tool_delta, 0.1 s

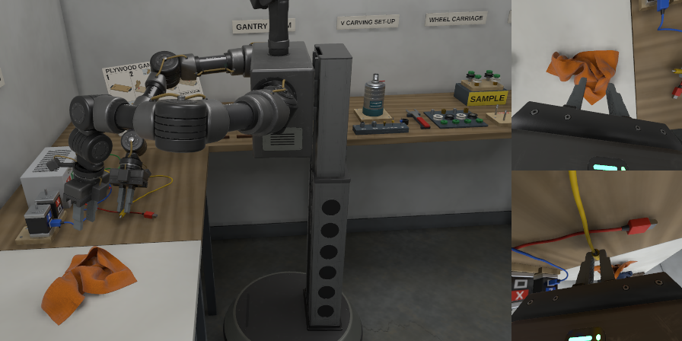R -422 751 1235, -11 75 -65, 98 -1 -17, 12. L -436 627 980, -25 97 -1, 33 10 94, 37. Base. Camera 1628, -1 45 89, 100 3 0

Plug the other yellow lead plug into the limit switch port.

R500485456505504508488 L500500500 B500500500
